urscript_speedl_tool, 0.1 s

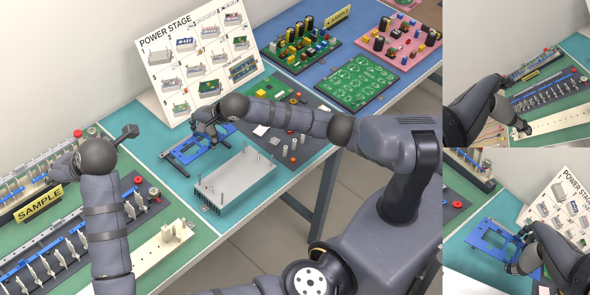R -39 1237 1123, 0 100 0, -68 0 73, 43, tips 15 7 125, 16 86 126, 6 44 65, -10 41 58, -21 40 52. L -287 980 741, 0 100 0, 77 0 -64, 96, tips 15 12 123, 21 -106 124, 4 -106 125, -13 -107 122, -28 -104 102. Base. Camera 1333, 1 75 66, 100 -1 0

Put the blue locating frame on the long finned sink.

speedl(in_tool([-0.003, -0.185, -0.084, 0.00, 0.00, 0.00]), a=5) # right
rq_move(181) # right
set_thumb([0.000, 0.000, 0.000]) # right
set_index([0.000, 0.000, 0.000]) # right
set_middle([0.000, 0.000, 0.000]) # right
set_ring([0.001, 0.008, -0.010]) # right
set_little([0.000, 0.000, 0.000]) # right
speedl(in_tool([0.000, 0.000, 0.000, 0.00, 0.00, 0.00]), a=5) # left
rq_move(0) # left
set_thumb([0.000, 0.000, 0.000]) # left
set_index([0.000, 0.000, 0.000]) # left
set_middle([0.000, 0.000, 0.000]) # left
set_ring([0.000, 0.000, 0.000]) # left
set_little([0.000, 0.000, 0.000]) # left
set_base([0.000, 0.000, 0.00])
